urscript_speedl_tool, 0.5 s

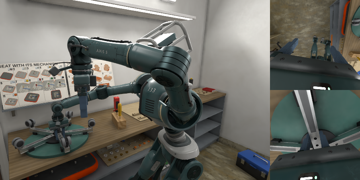R -484 571 968, -1 100 2, -80 1 -60, 30. L -176 206 548, 0 100 0, -26 0 97, 110. Base. Camera 1408, 0 25 97, 100 -1 0

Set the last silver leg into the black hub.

speedl(in_tool([0.000, -0.002, 0.023, 0.00, 0.00, 0.00]), a=5) # right
rq_move(255) # right
speedl(in_tool([0.000, 0.000, 0.000, 0.00, 0.00, 0.00]), a=5) # left
rq_move(0) # left
set_base([0.000, 0.000, 0.000])
